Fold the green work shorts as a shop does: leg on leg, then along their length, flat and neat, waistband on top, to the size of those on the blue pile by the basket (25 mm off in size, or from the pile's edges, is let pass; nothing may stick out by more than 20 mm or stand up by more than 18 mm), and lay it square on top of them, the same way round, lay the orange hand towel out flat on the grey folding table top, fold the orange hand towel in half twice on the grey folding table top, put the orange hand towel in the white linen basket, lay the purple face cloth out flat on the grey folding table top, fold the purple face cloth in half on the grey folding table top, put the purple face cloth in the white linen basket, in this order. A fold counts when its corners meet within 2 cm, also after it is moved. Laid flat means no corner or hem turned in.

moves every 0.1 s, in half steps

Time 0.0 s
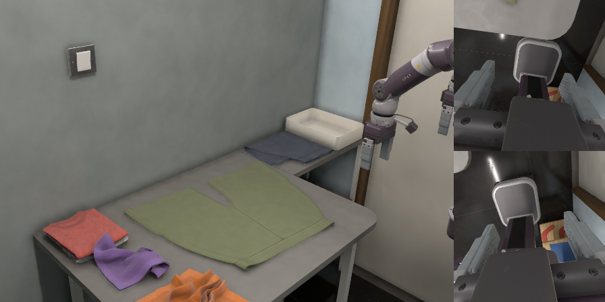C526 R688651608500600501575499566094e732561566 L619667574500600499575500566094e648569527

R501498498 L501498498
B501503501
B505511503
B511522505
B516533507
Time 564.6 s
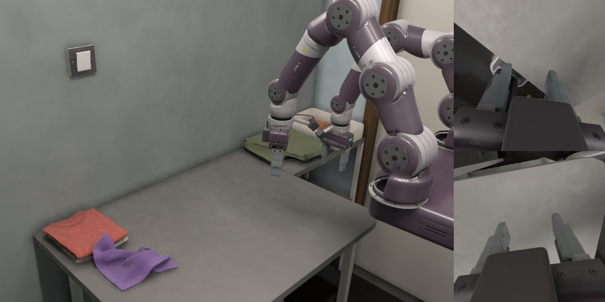C526 R599692619498600501572502431062e627575594 L542661546500600500521500598049e573548517

B505514502
B509525503
B514535504
B517545506
B519553507
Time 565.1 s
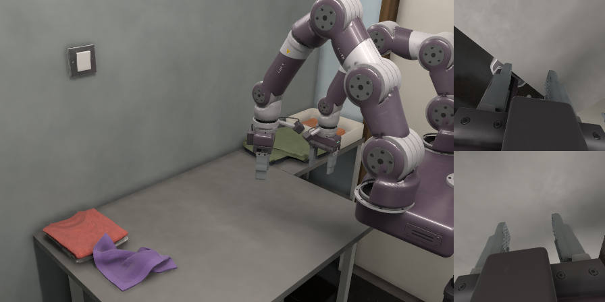C526 R584692612498600501573502432062e611575586 L528660538500600500519500598049e558548509

B521558508
B523560508
B523562508
B523562508
B522559508
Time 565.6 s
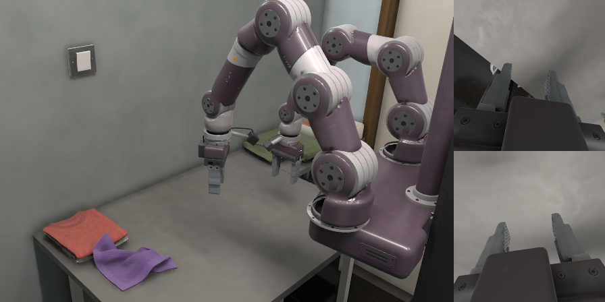C526 R550692593498600501575502434062e579575569 L496661518500600500516500599049e528548490

B520554508
B517547507
B514538505
B511528503
B507518502
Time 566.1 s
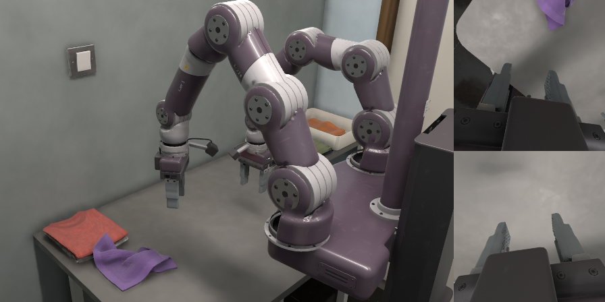C526 R526692579498600501576502435062e556575556 L474661503500600500514500599049e507548475

B503508501
hold
hold
hold
hold
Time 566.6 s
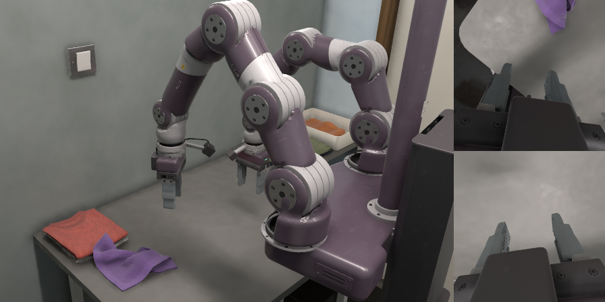C526 R525692578498600501576502435062e554575555 L473660502500600500514500599049e505548474

hold
R494498489500496500497 L489508498500494500500
R489498480500490500500 L477516499500486500500
R481498467500484500500 L464526498500476500500
R473500458500478500500 L456534499502470501500
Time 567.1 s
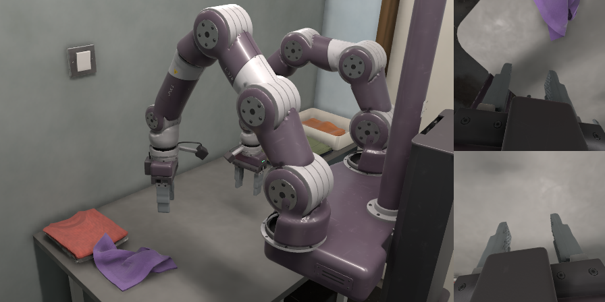C526 R522692574498600501581502441059e552575553 L468664502501600499504501600049e500551476

R467500450498474499500 L448542500502466501500
R465502446498472499496 L442546500502464501500
R465502446498470499500 L445548500502464501500
R465502449500470500500 L449548501502466501497
R465502452500470500500 L453548499500468503500
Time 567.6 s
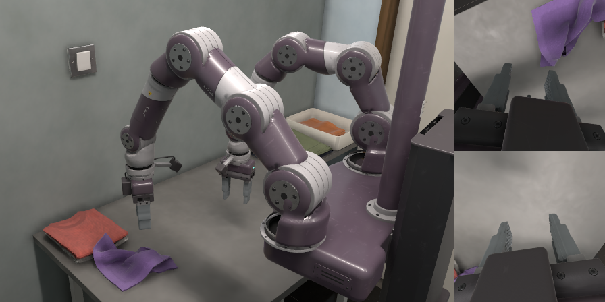C526 R512693561500600501593501464055e546576544 L453677502501600500472500596048e488563479

R467502453498470499497 L457548500500470503500
R468504454498470499500 L462548501502472501500
R468504454499470502500 L466548503502474501500
R467504456499470502500 L472546502502476501500
R467504458499470502497 L479546503500478503500
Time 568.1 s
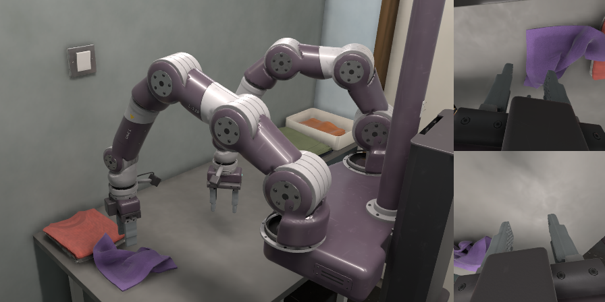C526 R503694548500600501600500491052e540579537 L443690502501600500449500586046e478576481

R470508461500470500500 L482546503499480502500
R470510464500470500500 L485546503500482500500
R470510464499468502500 L486546501502484501500
R470512464499468502497 L487548502502484501500
R470514464499468502500 L489546504502486501500
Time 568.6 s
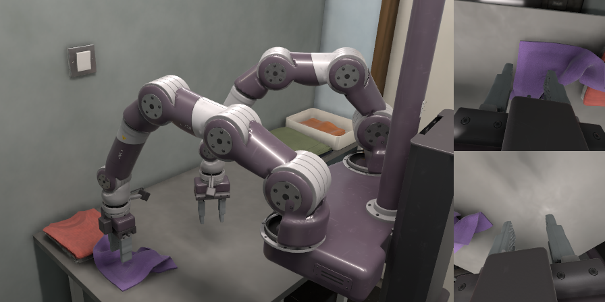C526 R494697538500600501598500520046e535583530 L438704503501600500435500576046e473588483

R473516467499468502500 L490544502500488503500
R475516471499470502500 L493542502500490503500
R480514475500474500500 L497538500500490500500
R483510483500480500500 L500528500
R489506488499486502500 L502518501500496500500
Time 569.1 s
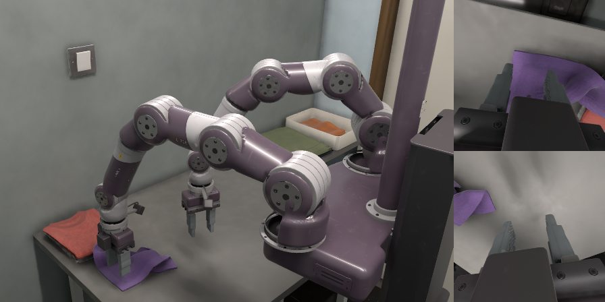C526 R487701530501600501589499545046e530589526 L436715503501600500429501570046e470599484

R495502493 L502508501
R500500497499498502500 L503500500
hold
R504498501
hold
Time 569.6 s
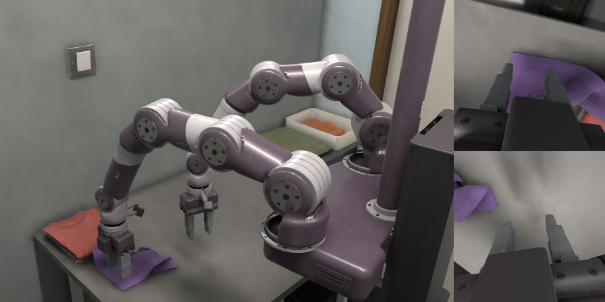C526 R487702529500600500588500548046e530590526 L436716503501600500428501569046e470600484

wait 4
R503498503 L504496501
hold
hold
hold
L502510501
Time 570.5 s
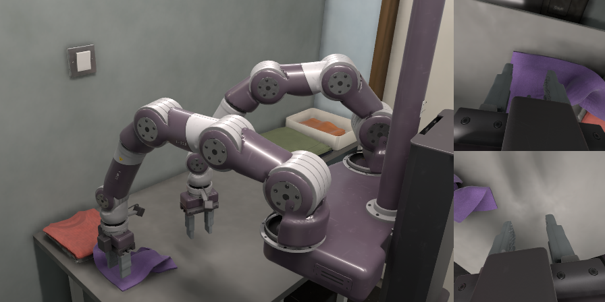C526 R487702530500600500588500548046e530590526 L436716503501600500428500569046e470600484

L502522501
L503526503
L503526503
L503526503
L503522503
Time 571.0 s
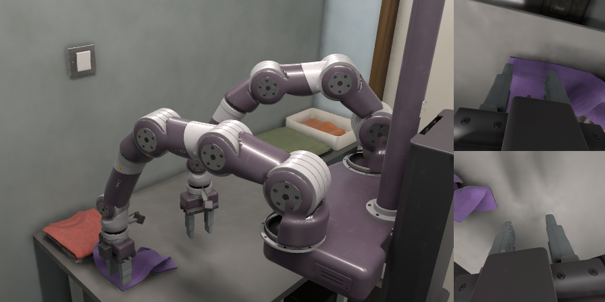C526 R487702530500600500588500548046e530590526 L436723504501600500428501569046e470607485

L503512500
L503502500
hold
hold
L502500501
